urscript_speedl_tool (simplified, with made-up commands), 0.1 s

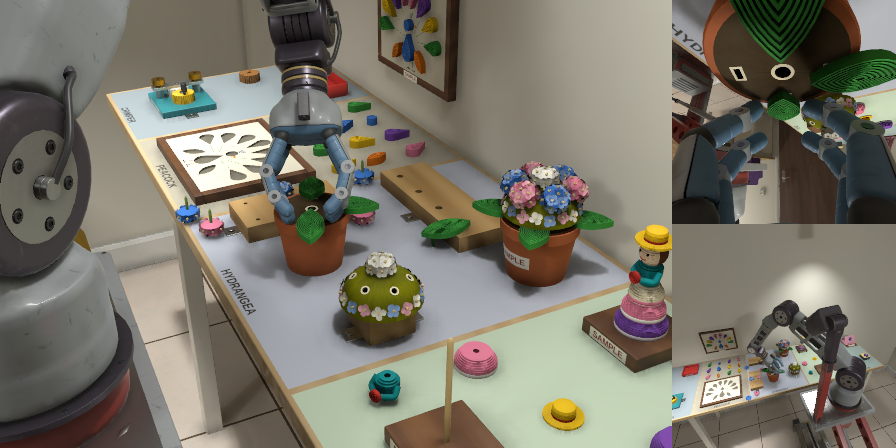R -51 476 904, 2 75 -66, 100 -1 1, 39, tips 19 -28 147, 18 28 147, -18 27 146, -18 -27 146. Base. Camera 585, -2 48 87, 100 4 0

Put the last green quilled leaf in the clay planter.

speedl(in_tool([-0.017, 0.002, -0.048, -0.03, 0.02, 0.02]), a=5)
rq_move(177)
set_thumb([0.000, 0.000, 0.000])
set_index([0.000, 0.000, 0.000])
set_middle([0.000, 0.000, 0.000])
set_ring([0.000, 0.000, 0.000])
set_base([0.000, 0.000, 0.00])
